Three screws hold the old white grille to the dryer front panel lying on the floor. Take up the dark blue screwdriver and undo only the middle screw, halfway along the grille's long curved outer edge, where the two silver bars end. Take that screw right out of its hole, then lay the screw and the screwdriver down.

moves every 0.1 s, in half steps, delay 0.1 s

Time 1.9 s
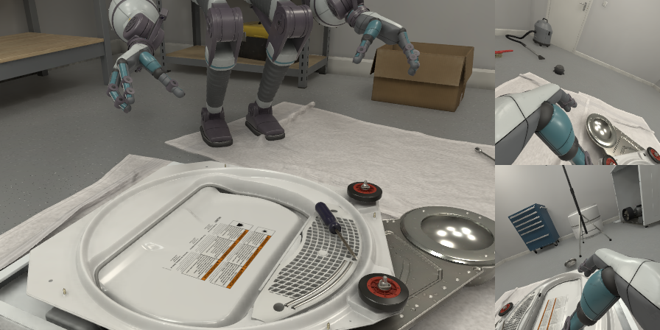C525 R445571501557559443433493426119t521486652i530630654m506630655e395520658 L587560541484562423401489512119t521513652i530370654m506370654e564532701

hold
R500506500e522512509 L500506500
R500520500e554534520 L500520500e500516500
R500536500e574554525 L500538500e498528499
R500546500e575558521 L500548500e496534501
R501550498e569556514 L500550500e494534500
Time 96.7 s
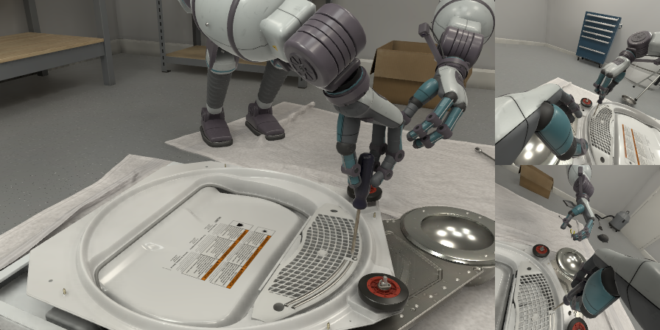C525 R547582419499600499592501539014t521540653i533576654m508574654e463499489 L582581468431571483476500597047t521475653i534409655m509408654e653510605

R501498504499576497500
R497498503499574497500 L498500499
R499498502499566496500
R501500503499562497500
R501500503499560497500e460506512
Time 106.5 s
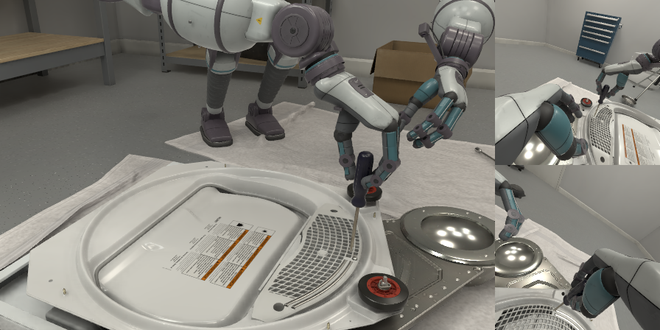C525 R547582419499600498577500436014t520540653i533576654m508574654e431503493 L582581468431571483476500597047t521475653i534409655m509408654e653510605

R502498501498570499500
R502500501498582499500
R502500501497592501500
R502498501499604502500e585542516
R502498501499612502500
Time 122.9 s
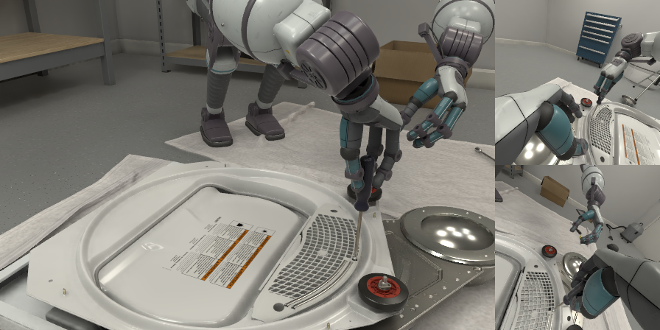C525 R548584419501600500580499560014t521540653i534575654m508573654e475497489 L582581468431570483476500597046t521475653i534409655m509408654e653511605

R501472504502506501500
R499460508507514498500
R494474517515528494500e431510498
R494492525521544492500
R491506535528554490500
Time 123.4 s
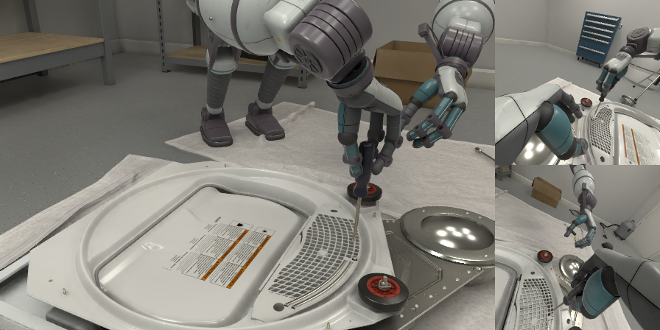C525 R547577421502600504586496551014t521540653i534575654m508573654e464497488 L582581468431570483476500597045t521475653i534410655m509409654e653511605

R489506539531560489500 L498500499
R489508540531562489500
R489506540531564489500e390544539
R488508542532564487500e391538544 L495500496
R488508542532564487500e396532548 L485498493500498500500
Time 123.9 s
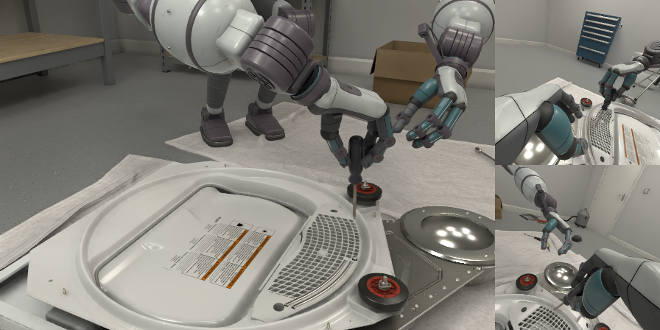C525 R546579432518595525598482497014t521540653i534575654m508573654e437509496 L582581468431570483476500597045t521475653i534410655m509409654e653511605

R487508544532562487500e401526550 L474496489
R487506544529562489500e407516545 L468498489500498500500
R488508542527558490500e416504537 L466496489500496500500
R491508539527554490500e430484521 L466496489
R491506533524548491500e443468506 L470496488500498500500
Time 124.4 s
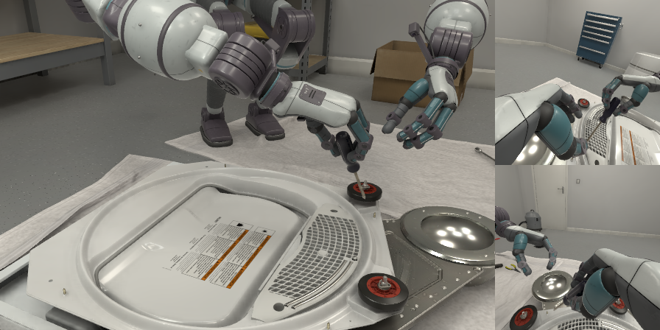C525 R544580443543584532579482441014t521540653i534575654m508573654e413513507 L575580465431570482474500597045t521475653i534410655m509409654e649516604

R492506531520540492500e456474506 L474498489500498500500
R495504528517534493500e465504522 L480498491
R495504528516534495500e475540544 L477498492500498500500
R498504527516534495500t503519494e479562563 L475498492
R496504526517534493500 L475498492500498500500
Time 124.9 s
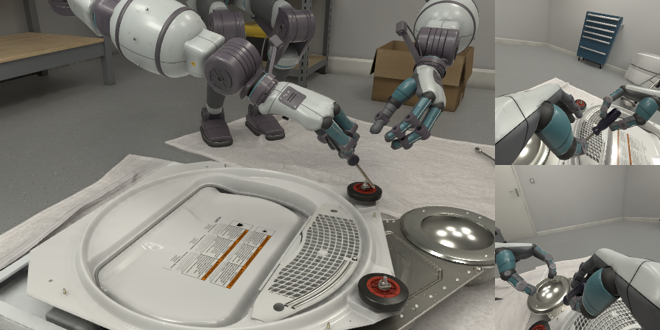C525 R543581450560575527551491414014t521540653i534575654m508573654e401512512 L568580463432570481473500596045t521475653i534410655m509409654e645521602

R495502522515530494500 L478498491
R495502515511524497500 L479498493500498500500
L484498492
R501502503503504499500 L485498495
hold
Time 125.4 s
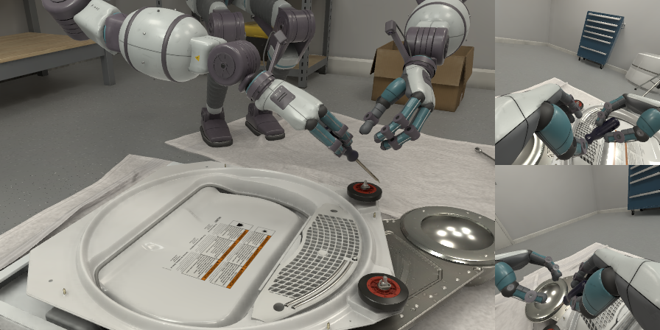C525 R542581455568570521530500405014t521540653i534575654m508573654e399526526 L563579461432570480471500596045t521475653i534410655m509409654e641525600

R501500503500500500500 L498500499
hold
R500500500
hold
hold
L485512499500498500500t500498500i500502500m500501500
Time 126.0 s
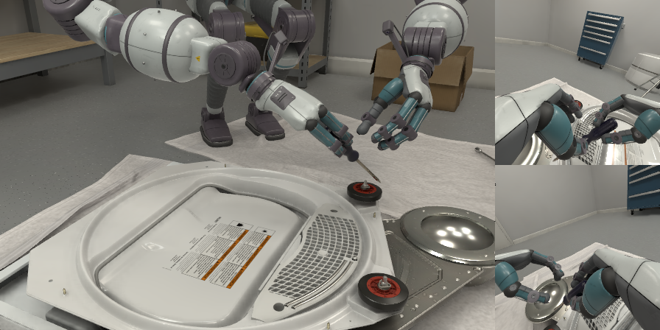C525 R542581455568570521529500404014t521540653i534575654m508573654e399527527 L562579460432570480471500596045t521475653i534410655m509409654e640525600

L472524497t500496500i500504500m500504500
L465530497499500502500t500494500i500502500m500502500
L468528494t500499500
L472526495i500501500
L475522494t500493498i499505499m500504499
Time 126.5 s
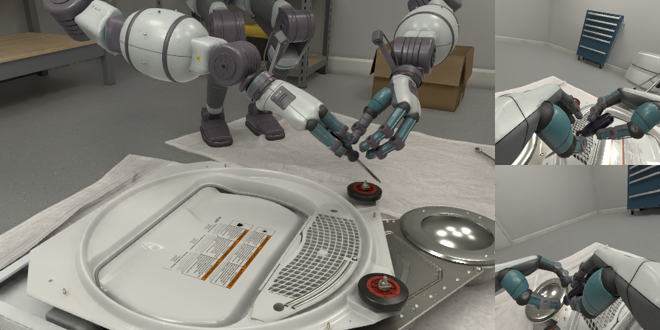C525 R542581455568570521530500404014t521540653i534575654m508573654e399527527 L556584459431570479471500596038t522470653i534412655m509412654e635530599

L483518494t500499500i500501500m500501500
L486514497t500497500i500501500m500501500
L492506499t500503501i500498501m500500501
L498502499e501498496
Rt504519494
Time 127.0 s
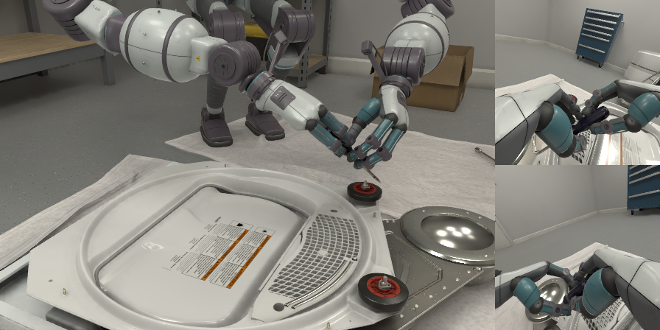C525 R542581455568570521530500404014t521540653i534575654m508573654e399527527 L551589458431570479471500596034t521468653i534414654m509413654e630534598

hold
L500500500t500498500i500503500m500502500
Lt500495500i500506500m500505500
Li500506500m500505500
Lt500495500i500506500m500506500
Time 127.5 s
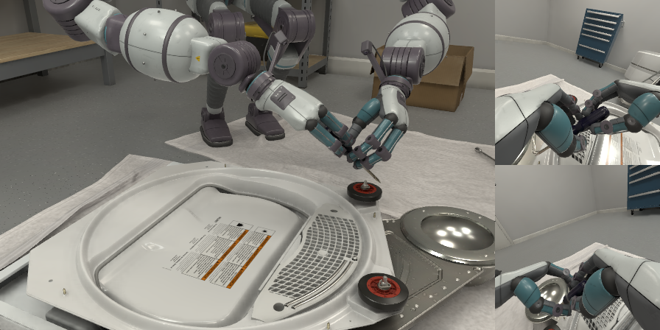C525 R542581455568570521530500404014t521540653i534575654m508573654e399527527 L551589458431570479471500596032t522468653i533416655m509416655e631533597

Lt500496500i500506500m500506500
Lt500496500i500506500m500506500
Lt500496500i500507500m500506500
Lt500501500i500502500m500506500
Lt500497499i500504499m500502499
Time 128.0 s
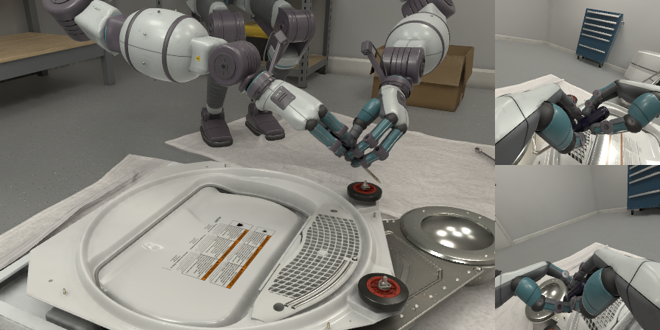C525 R542581455568570521530500404014t521540653i534575654m508573654e399527527 L551589458431570479471500596018t522463654i534424656m509424655e631533597

Lt501489497i499506498m499504498
Lt501481494i499509496m499506496
Lt501480494i498510496m499508496
Li498511496
hold
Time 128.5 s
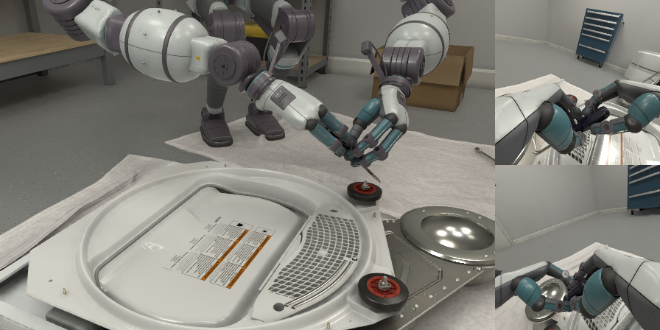C525 R542581455568570521530500404014t521540653i534575654m508573654e399527527 L551589458431570479471500596015t522461653i533425655m509426654e631534597

Li499511497
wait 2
Rt502510498i498493498m500497499
Rt500501500i500499500m500499500
Rt500499500i500501500m500501500
hold
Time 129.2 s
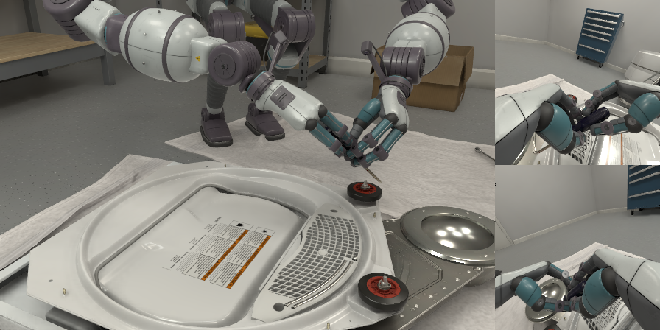C525 R542581455568570521529500404016t521538653i534576654m508573654e399527527 L551589458431570479471500596015t522461653i534426655m509426654e631534597

Rt500500499i500501500m500502500
Rt500500499i500501500m500502500
Rt500497500i500505500m500507500
Rt500492500i500511500m501513500
Rt500489500i499510500m501514500
Rt500492500m501508500
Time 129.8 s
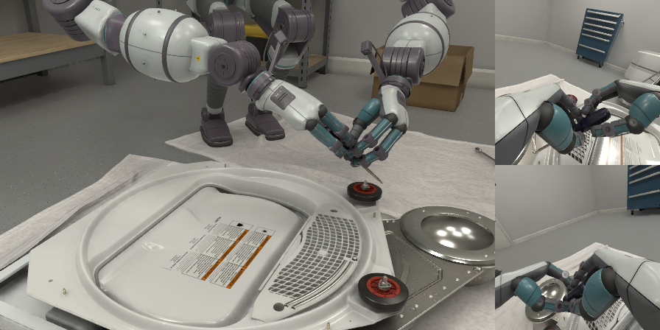C525 R542581455568570521529500404027t521533653i535582654m508581654e399527527 L551589458431570479471500596015t521461653i534426655m509425654e631534597

Rt500498500
hold
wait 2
R496498499 Lt504481495
R492492497
R483482494
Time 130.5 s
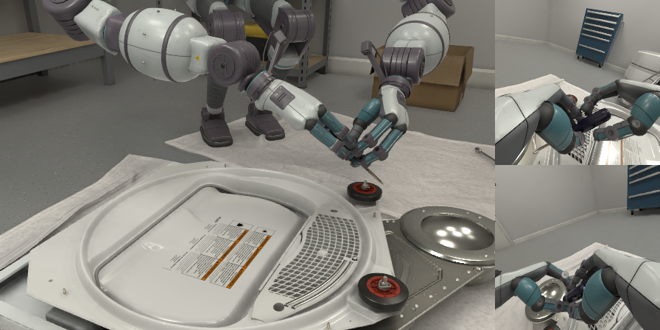C525 R542581455568570521529500404040t521527653i534588654m509589654e399526527 L551589458431570479471500596015t521461653i534426655m509425654e631533597

R473472491
R464464488
R460460487
R470468490
R485484495
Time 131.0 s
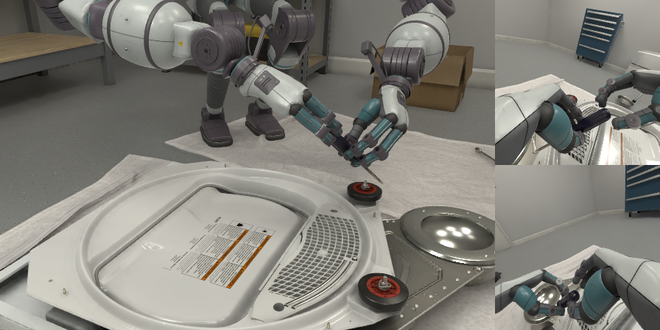C525 R534573452568570521529500404040t521527653i534588654m509589654e392520526 L551589458431570479471500596015t521461653i534426655m509425654e631533597

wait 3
Rt500499501i500502501m500499500
Rt500491502i498512503m499489495
Rt500476502i496527502m498474475
Rt501469500i494533499m499467451
Rt500469497i491528496m500477451
